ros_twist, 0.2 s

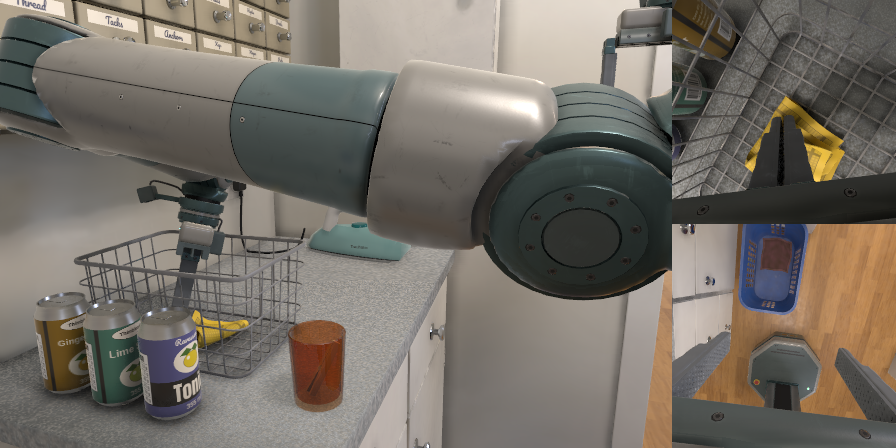R 596 91 1237, 0 0 -100, 0 -100 0, 128. L 318 775 943, -27 14 -95, 78 61 -13, 3. Camera -260 272 1254, 91 36 -21, 36 -93 -2

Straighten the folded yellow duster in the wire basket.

right_twist: {linear: {x: 0.000, y: 0.000, z: 0.000}, angular: {x: 0.00, y: 0.00, z: 0.00}}
right_gripper: {position: 0.128}
left_twist: {linear: {x: 0.000, y: 0.020, z: 0.006}, angular: {x: 0.00, y: 0.00, z: 0.00}}
left_gripper: {position: 0.002}
